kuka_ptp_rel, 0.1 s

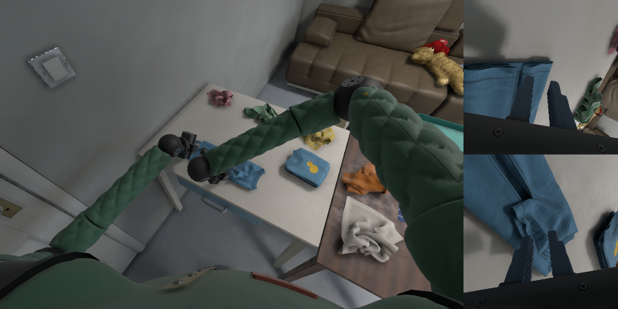R joints 77 7 -121 106 -133 101 68, 591 56 823, 48 -46 -75, 50 -55 67, 21. L joints 6 35 -25 112 26 -57 -77, 723 232 812, 63 -27 -72, 68 -26 69, 20. Torso joints 812. Base. Head 6 53. Camera 136 12 1561, 59 6 -81, 10 -100 0

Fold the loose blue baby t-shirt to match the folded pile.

R: PTP_REL {A1 0.12, A2 0.69, A3 0.57, A4 0.52, A5 0.17, A6 -0.51, A7 0.28}
R: GRIP(22.6)
L: PTP_REL {A1 -0.09, A2 -0.23, A3 0.44, A4 0.36, A5 0.13, A6 -0.98, A7 0.18}
L: GRIP(22.4)
